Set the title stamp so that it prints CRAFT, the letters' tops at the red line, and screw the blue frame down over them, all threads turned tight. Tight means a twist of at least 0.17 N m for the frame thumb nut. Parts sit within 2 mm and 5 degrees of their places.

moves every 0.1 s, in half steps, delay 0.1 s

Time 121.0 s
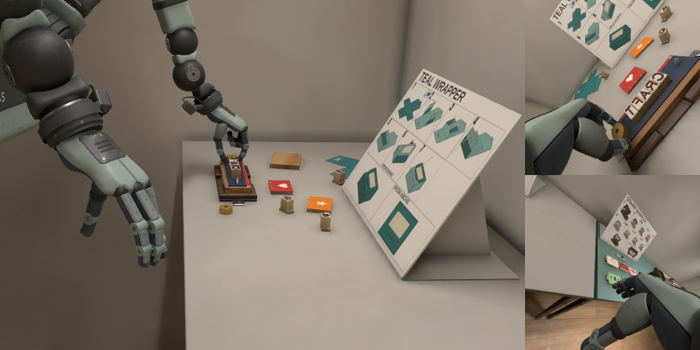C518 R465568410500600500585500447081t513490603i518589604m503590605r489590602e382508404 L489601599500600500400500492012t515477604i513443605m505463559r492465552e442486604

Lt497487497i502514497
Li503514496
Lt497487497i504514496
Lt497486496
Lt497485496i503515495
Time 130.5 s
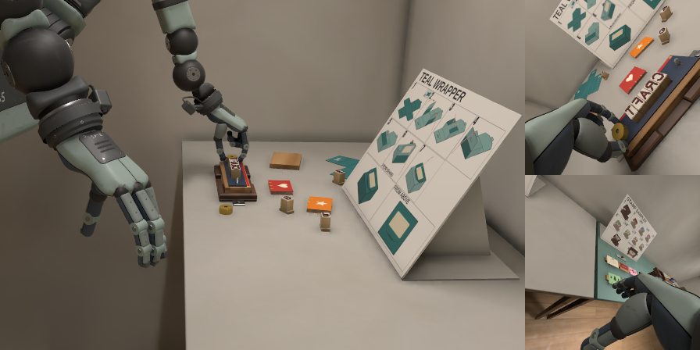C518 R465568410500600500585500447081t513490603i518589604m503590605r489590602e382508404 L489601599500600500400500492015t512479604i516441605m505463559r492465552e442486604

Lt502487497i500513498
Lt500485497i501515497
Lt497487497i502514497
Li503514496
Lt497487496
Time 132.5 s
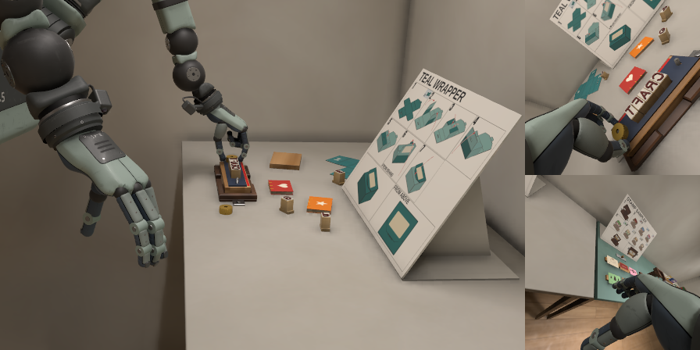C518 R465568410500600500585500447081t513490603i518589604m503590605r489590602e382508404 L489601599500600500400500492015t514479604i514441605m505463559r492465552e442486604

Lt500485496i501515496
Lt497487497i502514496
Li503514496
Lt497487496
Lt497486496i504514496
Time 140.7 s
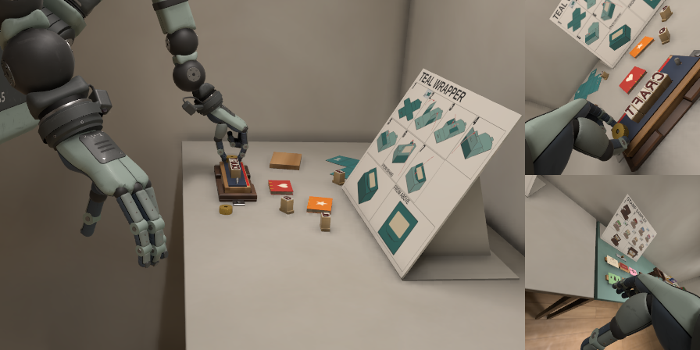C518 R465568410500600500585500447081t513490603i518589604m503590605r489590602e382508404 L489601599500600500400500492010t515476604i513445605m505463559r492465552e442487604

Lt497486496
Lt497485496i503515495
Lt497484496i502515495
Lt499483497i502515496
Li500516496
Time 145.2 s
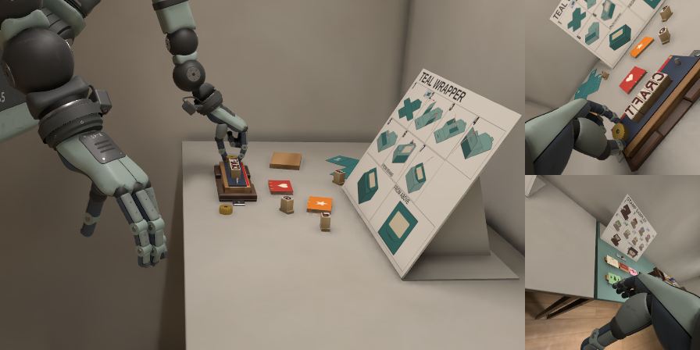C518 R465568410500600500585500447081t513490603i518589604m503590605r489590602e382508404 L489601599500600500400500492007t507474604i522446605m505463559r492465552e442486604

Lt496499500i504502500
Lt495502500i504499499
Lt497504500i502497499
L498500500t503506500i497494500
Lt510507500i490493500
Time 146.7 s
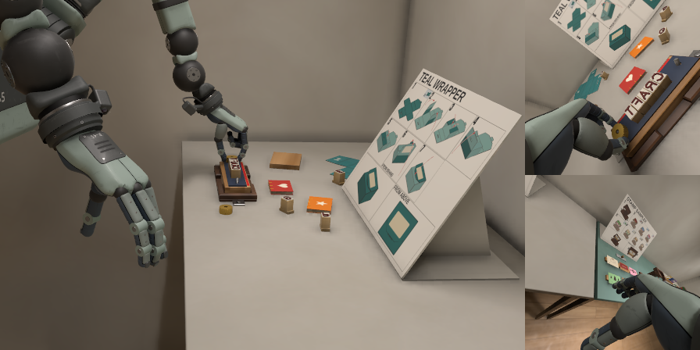C518 R465568410500600500585500447081t513490603i518589604m503590605r489590602e382508404 L489601599500600500400500492010t513476604i513444605m505463559r492465552e442487604

Lt497484496
Lt498483497i502516496
hold
Lt502484497i499515496
Lt497498500i503502500
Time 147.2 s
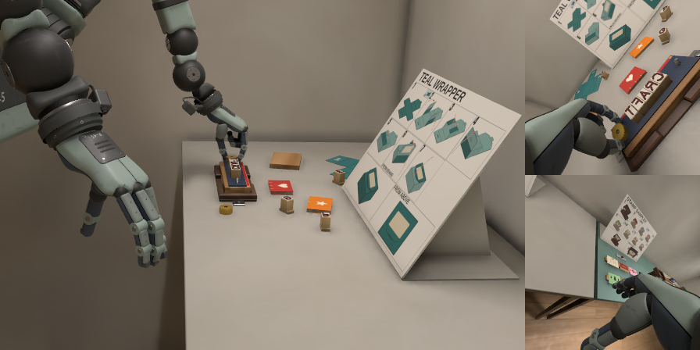C518 R465568410500600500585500447081t513490603i518589604m503590605r489590602e382508404 L489601599500600500400500492006t504473604i523447606m505463559r492465552e442486604

Lt495501500i504500500
Lt496502500i503498500
Lt500504499i499496499
Lt508507500i493493500
Lt514507500i488493500
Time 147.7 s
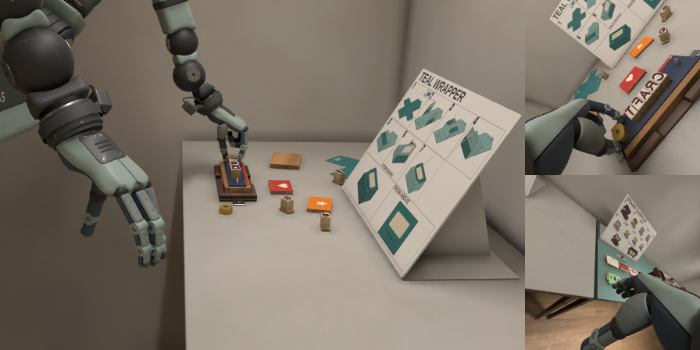C518 R465568410500600500585500447081t513490603i518589604m503590605r489590602e382508404 L489601599500600500400500492006t499473604i527447605m505463559r492465552e442487604

Lt514505500i487495500
Lt509499499i491502499
Lt504491498i497510498
Lt501485497i501515497
Lt498486497i503515497
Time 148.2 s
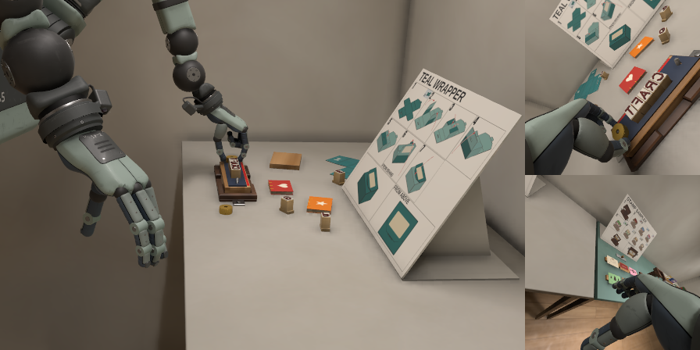C518 R465568410500600500585500447081t513490603i518589604m503590605r489590602e382508404 L489601599500600500400500492012t515477604i512443605m505463559r492465552e442487604

hold
Lt498487496i503514496
Lt497486496i503514495
Lt497485496i503514495
Lt497484496i503515495
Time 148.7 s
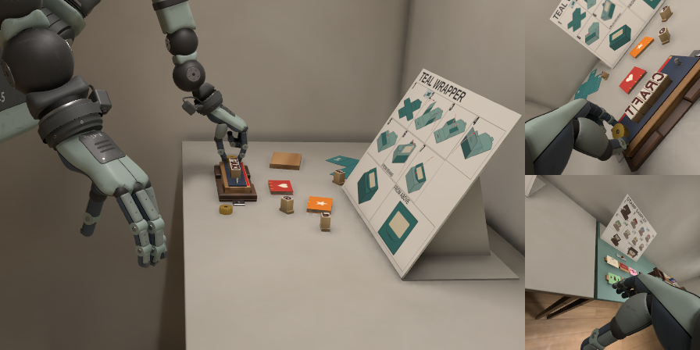C518 R465568410500600500585500447081t513490603i518589604m503590605r489590602e382508404 L489601599500600500400500492010t513476604i515445605m505463559r492465552e442486604

Li502515496
Lt499483497i501515496
Lt501483497i499516496
Lt496496500i504504499
Lt496499499i505501499
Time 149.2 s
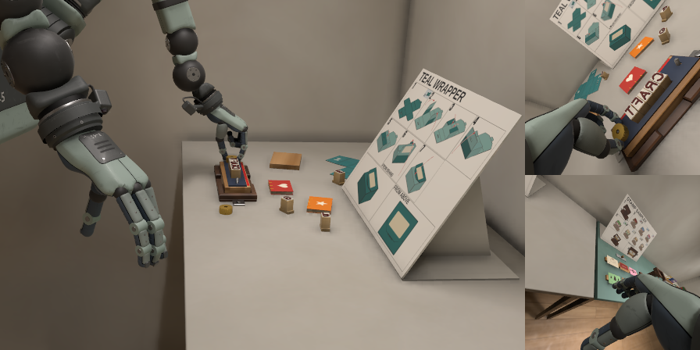C518 R465568410500600500585500447081t513490603i518589604m503590605r489590602e382508404 L489601599500600500400500492005t504472604i523447606m505463559r492465552e442486604

Lt496502499i505499499
Lt498504500i501497500
Lt504507500i495494500
Lt511507500i488493500
Lt515505500i486495500
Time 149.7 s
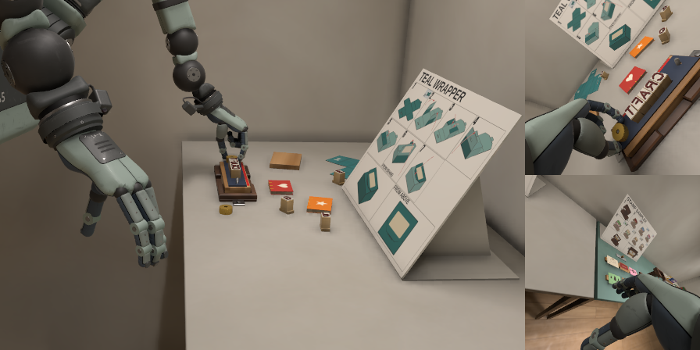C518 R465568410500600500585500447081t513490603i518589604m503590605r489590602e382508404 L489601599500600500400500492009t500475604i527445605m505463559r492465552e442487604

Lt512501500i490499500
Lt506494499i495506499
Lt502487498i500513498
Lt501485497i502515497
Lt497487497i502514497
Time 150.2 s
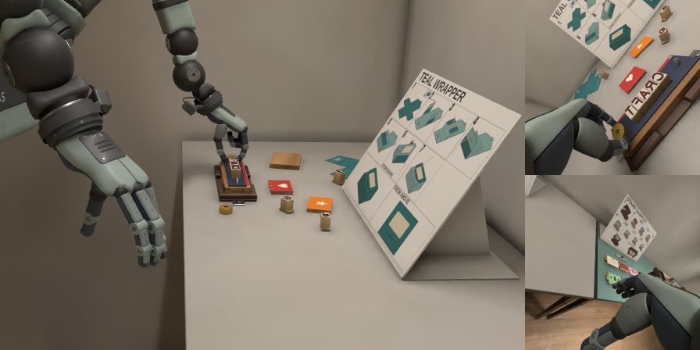C518 R465568410500600500585500447081t513490603i518589604m503590605r489590602e382508404 L489601599500600500400500492011t515476604i513444605m505463559r492465552e442487604

Li502514496
Lt497487496i503514496
Lt497486496i504514495
Lt497485496i504514495
Lt497484496i503515495
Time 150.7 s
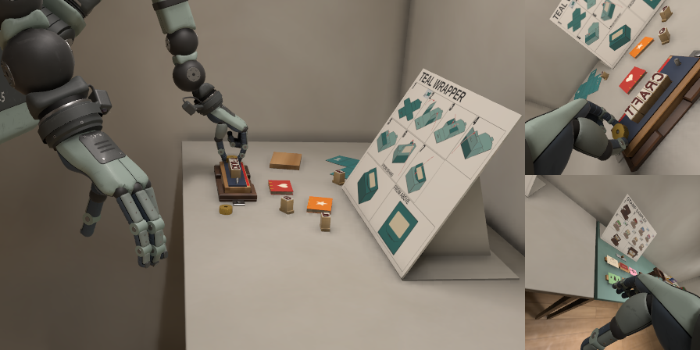C518 R465568410500600500585500447081t513490603i518589604m503590605r489590602e382508404 L489601599500600500400500492009t511476604i516445605m505463559r492465552e442486604

Lt499483497i502515496
Lt500483497i500515496
Li498515496
Lt496498500i503502500
Lt495501499i505499499
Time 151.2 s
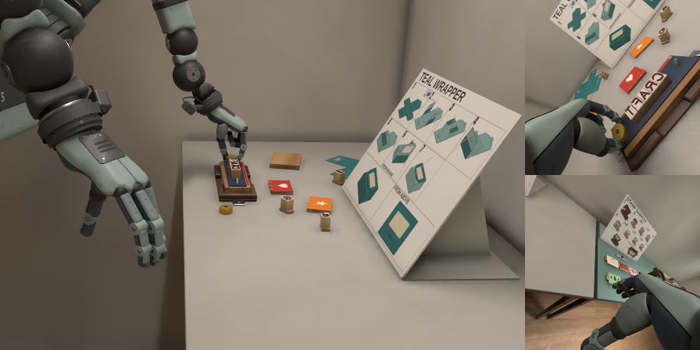C518 R465568410500600500585500447081t513490603i518589604m503590605r489590602e382508404 L489601599500600500400500492004t503472604i524448606m505463559r492465552e442486604

Lt496503499i504498499
Lt502505500i499495500
Lt509507500i492493500
Lt514507500i486494500
Lt513503500i487498500
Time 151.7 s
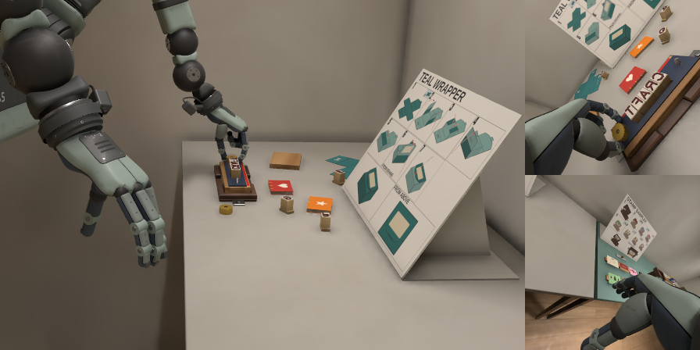C518 R465568410500600500585500447081t513490603i518589604m503590605r489590602e382508404 L489601599500600500400500492012t505477604i523442605m505463559r492465552e442487604

Lt508497499i492504499
Lt503490498i498511498
Lt501485497i502515497
Lt498487497i503514497
Lt498487497
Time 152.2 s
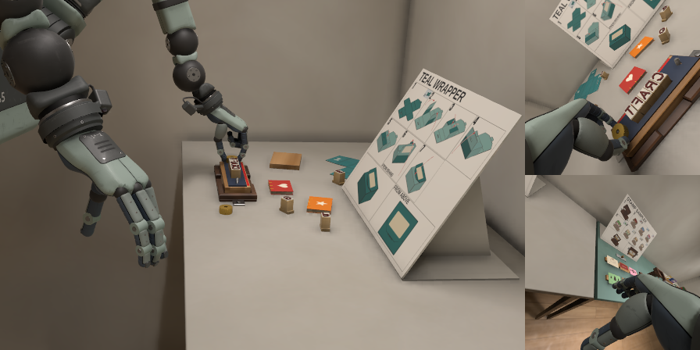C518 R465568410500600500585500447081t513490603i518589604m503590605r489590602e382508404 L489601599500600500400500492010t515476604i513444605m505463559r492465552e442487604

Lt497487496
Lt497486496i503514495
Lt497485496i504514495
Li504515495
Lt498484497i502515496
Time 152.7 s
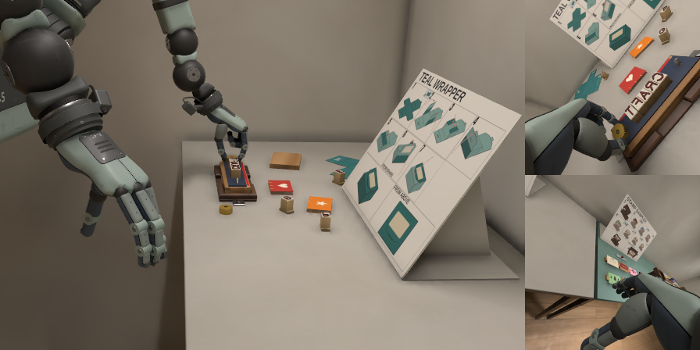C518 R465568410500600500585500447081t513490603i518589604m503590605r489590602e382508404 L489601599500600500400500492009t509475604i518445605m505463559r492465552e442487604

Lt500483497i500515496
Li498515496
Lt497497500i503503500
Lt496500500i504500500
Lt495502500i504499500
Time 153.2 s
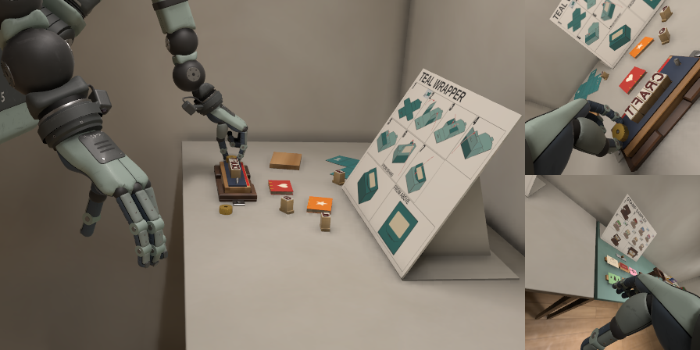C518 R465568410500600500585500447081t513490603i518589604m503590605r489590602e382508404 L489601599500600500400500492004t502472604i525448606m505463559r492465552e442486604

Lt499504500i500496500
Lt506507500i494494500
Lt513507500i488493500
Lt515505499i487495499
Lt511500499i491500499
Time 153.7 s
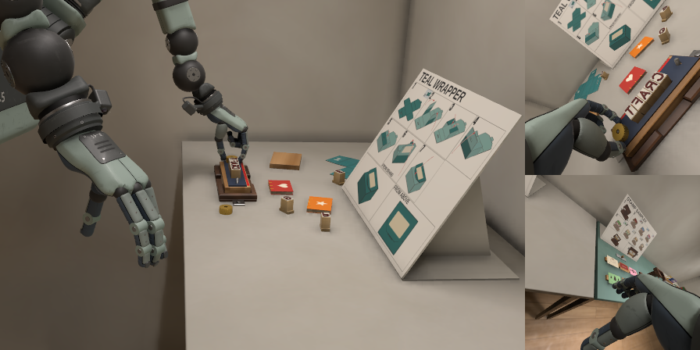C518 R465568410500600500585500447081t513490603i518589604m503590605r489590602e382508404 L489601599500600500400500492014t508478604i519441606m505463559r492465552e442487604

Lt505493498i496508498
Lt501486497i500514497
Lt500485497i502515497
Lt497487497
Li503514497
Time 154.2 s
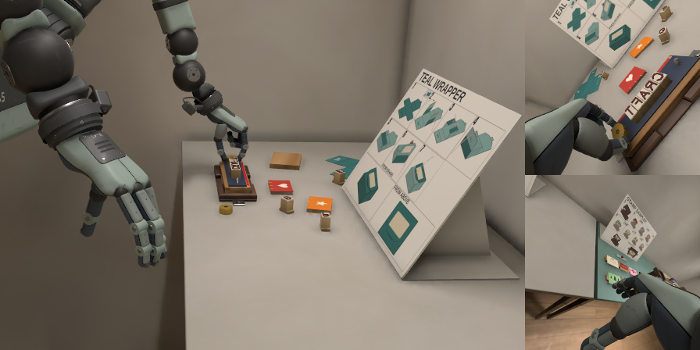C518 R465568410500600500585500447081t513490603i518589604m503590605r489590602e382508404 L489601599500600500400500492010t515476604i513444605m505463559r492465552e442487604

Lt497486496i504514496
Lt497486496
Lt497485496i504515495
Lt498484496
Lt499483497i502515496
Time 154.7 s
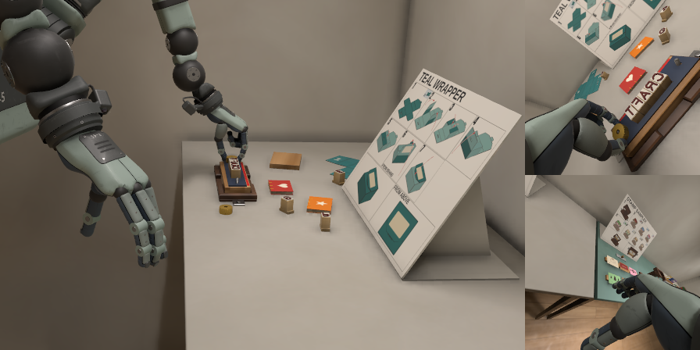C518 R465568410500600500585500447081t513490603i518589604m503590605r489590602e382508404 L489601599500600500400500492008t509475604i519445605m505463559r492465552e442486604

Lt501483497i500515495
Li498515495
Lt503491499i498509498
Lt499499500i501502499
Lt495502500i503498500
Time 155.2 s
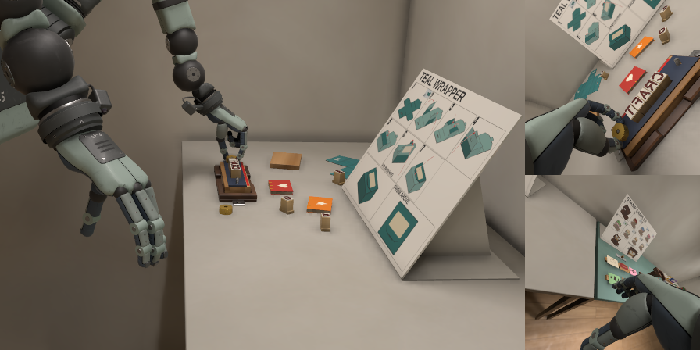C518 R465568410500600500585500447081t513490603i518589604m503590605r489590602e382508404 L489601599500600500400500492003t503471604i526449605m505463559r492465552e442486604

Lt497504500i501496500
Lt503506500i496494500
Lt510507500i490493500
Lt514506500i488495500
Lt499499500i501501500
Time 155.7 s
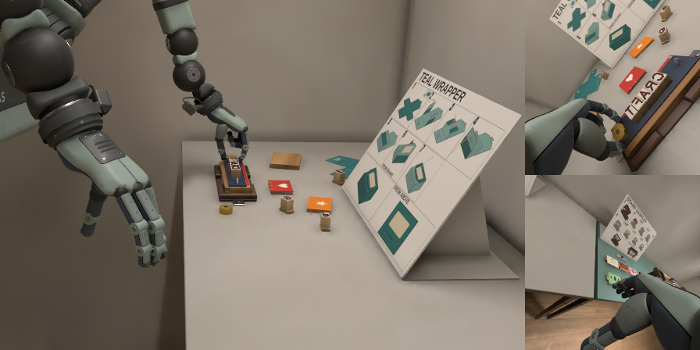C518 R465568410500600500585500447081t513490603i518589604m503590605r489590602e382508404 L489601599500600500400500492013t506478604i521442605m505463559r492465552e442487604

Lt501501500i498500500m500501502r500500501
Lt503502500i496499500m500501504r500501503
Lt506503500i493498500r500501503
Lt504505500i496497500
L498494500t501505500i498496500
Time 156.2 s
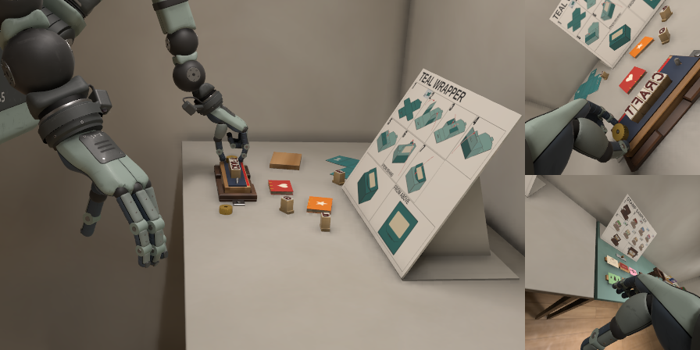C518 R465568410500600500585500447081t513490603i518589604m503590605r489590602e382508404 L489601599500600500400500492016t512481604i514440605m505464562r492466555e442487604

L498486500500498500500
L498480502i499498500
L498478502502490500500
L498478500502478500500
L498482500500462500500
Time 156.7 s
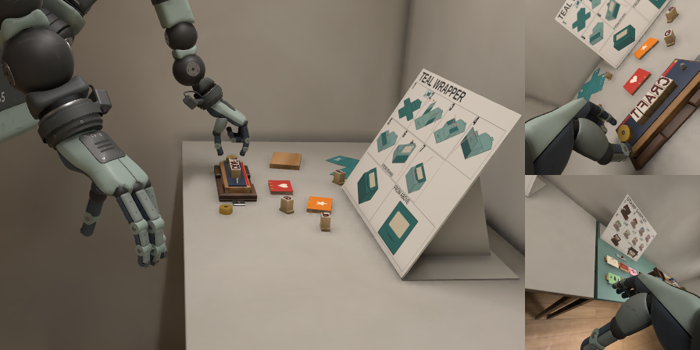C518 R465568410500600500585500447081t513490603i518589604m503590605r489590602e382508404 L489597600500600500401500487022t512485604i513437605m505464563r492466555e440484602

L498490498500446500500
L498494500502436500500
L498494500502434500500
L498494500500434500500
L498496500500438500500
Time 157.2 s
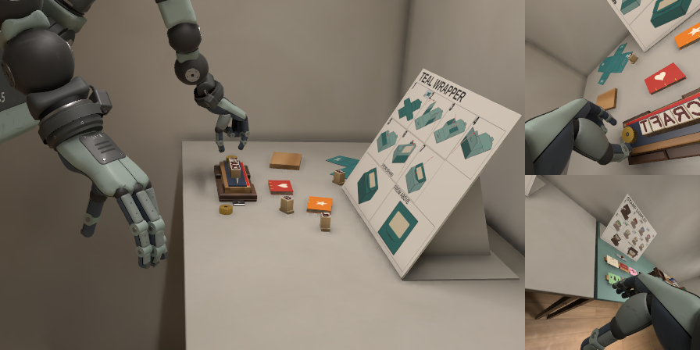C518 R465569410500600500585500447081t513490603i518589604m503590605r489590602e382508404 L489595599500600501419500441022t512485604i513437605m505464563r492466555e444481582

L498496502500450498500
L498496502500466498500
L498498502500480500500
hold
L498500502500496500500
